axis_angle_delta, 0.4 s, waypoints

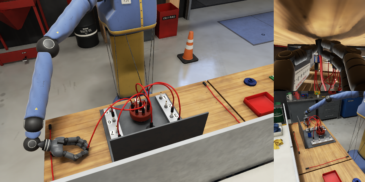R 917 -536 32, 11 86 -50, -99 13 1, 7, tips 0 -15 175, 15 13 177, -15 16 177. Base. Camera 1593 -407 1003, -72 20 -67, 30 95 -4

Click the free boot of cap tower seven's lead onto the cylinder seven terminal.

position: -0.2 2.1 4.9; rotation: 0.89 0.10 -0.45 5.3; gripper: 0.0; thumb: 0.0 1.0 -0.4; index: 0.0 -0.7 -0.3; middle: 0.0 -0.8 -0.3
base: 0.0 0.0 0.0
